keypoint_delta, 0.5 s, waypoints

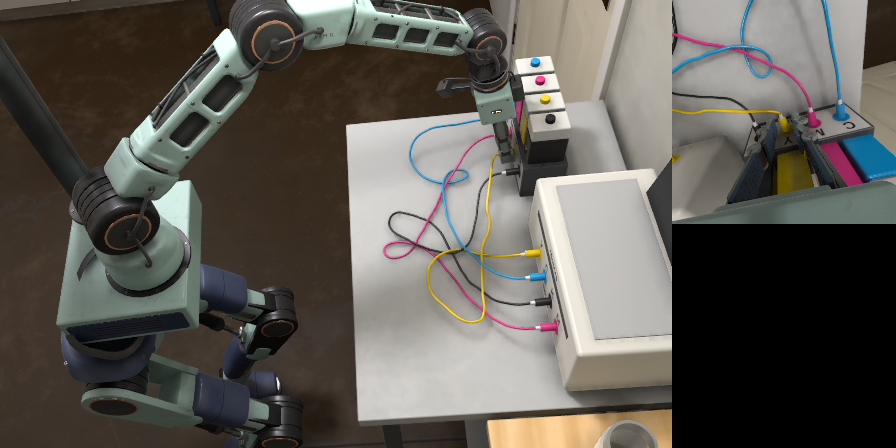R 198 1036 876, 21 98 0, -1 0 100, 28. Camera 1902, -10 82 57, 99 12 0

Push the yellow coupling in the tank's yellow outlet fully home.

R500504500500500528500500472
